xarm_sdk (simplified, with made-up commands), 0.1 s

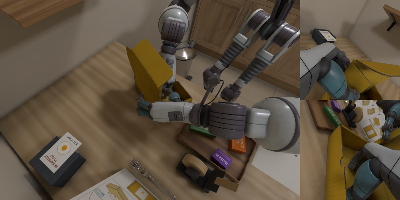R 634 14 805, 22 -11 -97, 54 84 2, 61, tips 21 17 153, 30 98 154, 6 99 155. L 732 103 930, -14 -85 -51, -99 13 5, 66, tips 21 -12 153, 30 -99 155, 6 -99 154. Base. Camera 901 369 1381, -28 -48 -84, -86 50 0
right.set_servo_cartesian([633.9, 13.8, 804.6, 178.6, 14.2, 147.2])
right.set_gripper_position(437)
right.move_thumb(21.4, 17.0, 153.1)
right.move_index(29.9, 98.4, 154.5)
right.move_middle(6.0, 98.8, 154.5)
left.set_servo_cartesian([732.5, 102.7, 930.1, 173.8, -59.5, -92.0])
left.set_gripper_position(473)
left.move_thumb(20.9, -12.4, 153.2)
left.move_index(29.8, -99.2, 154.5)
left.move_middle(6.2, -98.9, 154.3)
base.move(0.0, 0.0, 0.0)

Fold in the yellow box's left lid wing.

right.set_servo_cartesian([633.4, 12.1, 791.2, 179.7, 14.0, 147.6])
right.set_gripper_position(473)
right.move_thumb(23.1, 15.8, 154.1)
right.move_index(31.8, 103.7, 155.3)
right.move_middle(5.9, 98.9, 154.2)
left.set_servo_cartesian([754.4, 88.1, 929.8, 173.5, -59.6, -92.1])
left.set_gripper_position(457)
left.move_thumb(23.3, -14.1, 153.2)
left.move_index(29.8, -99.5, 154.3)
left.move_middle(6.1, -98.4, 154.5)
base.move(-0.2, 0.1, 0.0)
